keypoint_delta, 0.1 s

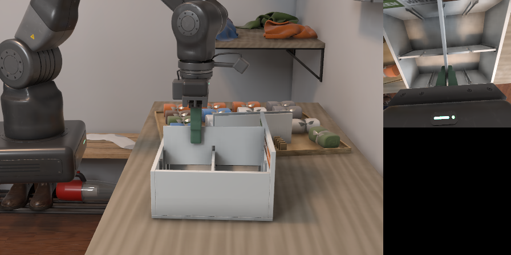R 9 303 980, 0 100 0, -6 0 -100, 4. Base. Camera 419, 0 28 96, 100 0 0

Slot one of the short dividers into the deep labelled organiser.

R500525501500500495501500504 B500500500
